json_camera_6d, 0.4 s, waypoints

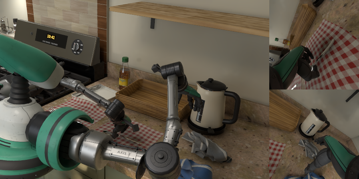R 191 85 1124, -5 91 41, 78 -22 58, 96, tips 15 -12 123, 21 106 124, 4 106 125, -13 107 122, -28 104 102. L -71 200 1258, -33 77 55, -55 32 -78, 14, tips 17 -27 106, 17 -68 108, 6 -44 74, -10 -41 65, -21 -39 59. Base. Camera 1638, 4 -91 -42
{"right": {"position": [0.191, 0.085, 1.124], "rotation": [-0.620, -0.351, 0.702, 0.783, -0.221, 0.582], "gripper": 0.096, "thumb": [0.015, -0.012, 0.123], "index": [0.021, 0.106, 0.124], "middle": [0.004, 0.106, 0.125], "ring": [-0.013, 0.107, 0.122], "little": [-0.028, 0.104, 0.102]}, "left": {"position": [-0.071, 0.200, 1.258], "rotation": [0.770, 0.555, -0.315, -0.546, 0.317, -0.776], "gripper": 0.014, "thumb": [0.017, -0.027, 0.106], "index": [0.017, -0.068, 0.108], "middle": [0.006, -0.044, 0.074], "ring": [-0.010, -0.041, 0.065], "little": [-0.021, -0.039, 0.059]}, "base": [0.000, 0.000, 0.000]}

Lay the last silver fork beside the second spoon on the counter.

{"right": {"position": [0.191, 0.085, 1.124], "rotation": [-0.620, -0.351, 0.702, 0.783, -0.220, 0.582], "gripper": 0.096, "thumb": [0.015, -0.012, 0.123], "index": [0.021, 0.106, 0.124], "middle": [0.004, 0.106, 0.125], "ring": [-0.013, 0.107, 0.122], "little": [-0.028, 0.104, 0.102]}, "left": {"position": [-0.071, 0.159, 1.252], "rotation": [0.766, 0.557, -0.321, -0.553, 0.315, -0.771], "gripper": 0.015, "thumb": [0.017, -0.027, 0.106], "index": [0.017, -0.068, 0.108], "middle": [0.006, -0.044, 0.074], "ring": [-0.010, -0.041, 0.065], "little": [-0.021, -0.039, 0.059]}, "base": [0.000, 0.000, 0.000]}
